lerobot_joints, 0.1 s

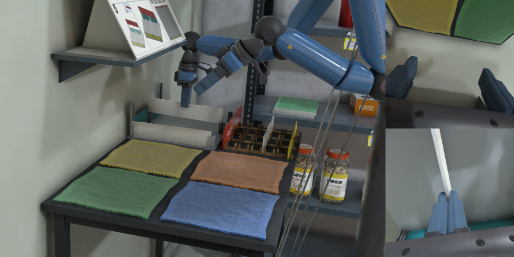R joints -4 22 72 0 -92 3, 576 -185 924, 4 0 -100, -1 100 0, 4. L joints 12 -27 144 9 -72 -11, 403 250 1097, 71 0 -71, 0 100 1, 94. Torso joints 822. Base. Camera 83 1574 1395, 24 -92 -30, -96 -27 6
{"right_j1.pos": -3.6, "right_j2.pos": 21.8, "right_j3.pos": 72.2, "right_j4.pos": -0.1, "right_j5.pos": -91.7, "right_j6.pos": 3.1, "right_grip.pos": 4, "left_j1.pos": 11.7, "left_j2.pos": -27.1, "left_j3.pos": 143.7, "left_j4.pos": 8.6, "left_j5.pos": -72.3, "left_j6.pos": -11.4, "left_grip.pos": 100, "t1.pos": 821.6, "forward.pos": 0.0, "left.pos": 0.0, "turn_left.pos": 0.0}

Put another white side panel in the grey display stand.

{"right_j1.pos": -3.6, "right_j2.pos": 21.1, "right_j3.pos": 72.6, "right_j4.pos": -0.1, "right_j5.pos": -91.3, "right_j6.pos": 3.1, "right_grip.pos": 4, "left_j1.pos": 11.6, "left_j2.pos": -27.1, "left_j3.pos": 143.7, "left_j4.pos": 8.6, "left_j5.pos": -72.3, "left_j6.pos": -11.3, "left_grip.pos": 100, "t1.pos": 821.5, "forward.pos": 0.0, "left.pos": -0.2, "turn_left.pos": 0.0}
